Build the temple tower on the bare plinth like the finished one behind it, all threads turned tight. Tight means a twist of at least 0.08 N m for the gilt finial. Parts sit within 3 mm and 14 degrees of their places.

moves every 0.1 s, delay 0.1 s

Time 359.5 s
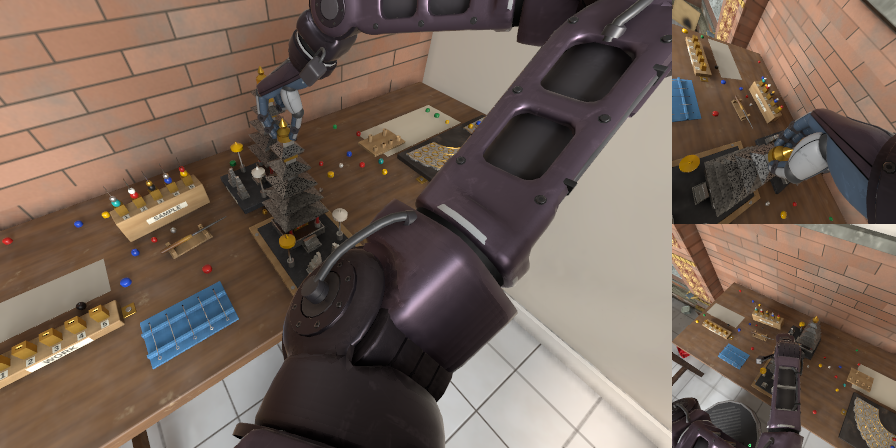C549 R479566358500600500409500542017t513525605i520554605m505555605r492535548l482535543e556513315 E425549

hold
hold
hold
R500500500500508500500e500500500
R500500500500518499500e499497499
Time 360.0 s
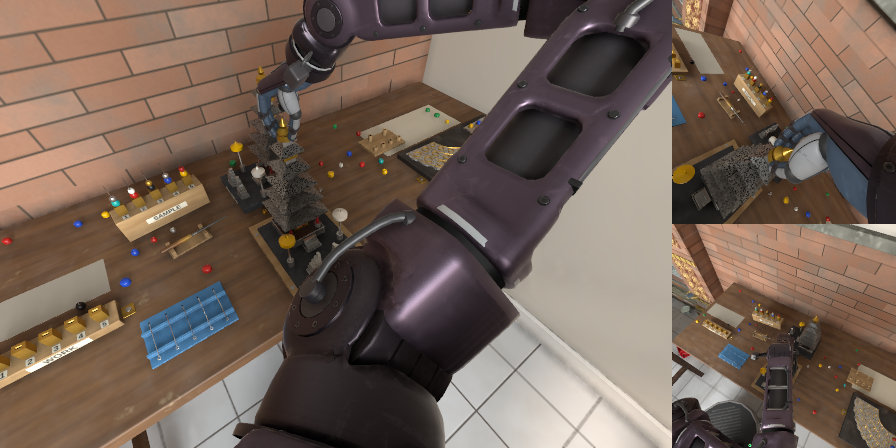C549 R479566358500600500416500554017t513524605i520553605m506555605r491536547l482535543e556511313 E425549

R500500500500530499500e496495501
R500500500500538499500e493499507
R500500500500536500500e494506513
R500500500500528500500e495511515
R501500501500516500500t505519494i499494498m498487494r500501500
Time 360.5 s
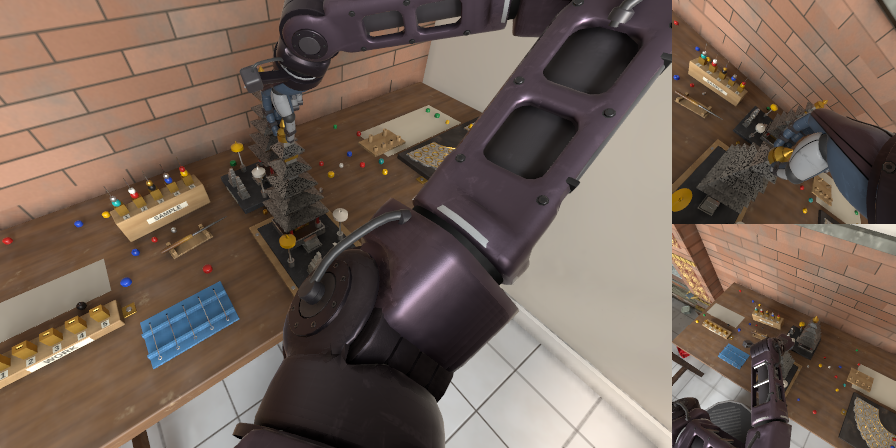C549 R479566358500600500453500588017t509525604i520552605m507556606r491536547l482535543e554512317 E425549

Rt508519493
R502499500
Rt510520494i498496499
hold
Rt504510498i499497499m500494498
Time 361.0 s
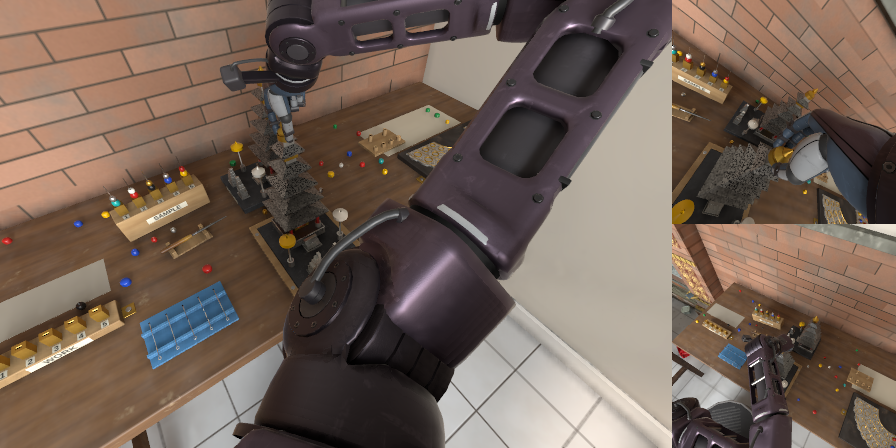C549 R479566358500600500461500592017t509525604i521553605m505555605r491536547l482536543e553512317 E425549

R501499500500501500500t499500500i500499499m501500500
Rt499498499i500501499m500502500
Rt500496500i500503500m500505500
R500500499t501492500i500508500m500508500r500500501l500500501
Rt503493500i500509500m500505500r500498505l500498504
Rt503496500i499507500r500499503l500499503
